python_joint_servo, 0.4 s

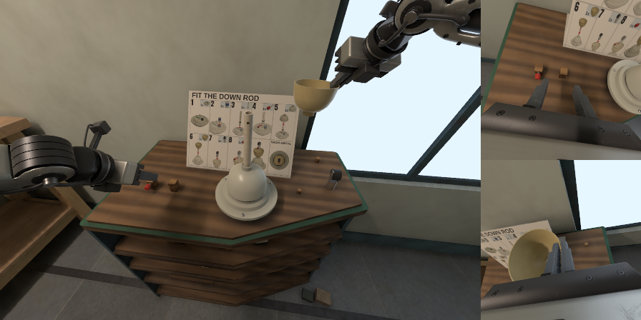R joints 118 45 -102 85 -95 62 -136, 623 -230 348, 70 12 -70, 5 -99 -12, 4. L joints 115 81 -122 132 -124 53 -127, 444 284 151, 64 -12 -76, -16 -99 1, 48. Torso joints 359. Base. Head 3 38. Camera 126 4 465, 79 4 -62, 5 -100 0
right.servo_j([2.068, 0.791, -1.772, 1.488, -1.656, 1.074, -2.377])
right.gripper.move(0.004)
left.servo_j([2.012, 1.418, -2.135, 2.305, -2.159, 0.922, -2.209])
left.gripper.move(0.048)
torso.move(0.359)
base.move(0.000, 0.000, 0.000)
head.move(0.054, 0.664)

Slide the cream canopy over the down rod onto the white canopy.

right.servo_j([2.217, 0.696, -1.737, 1.548, -1.574, 1.204, -2.267])
right.gripper.move(0.000)
left.servo_j([1.892, 1.425, -2.189, 2.121, -2.202, 0.804, -2.252])
torso.move(0.358)
head.move(0.052, 0.664)
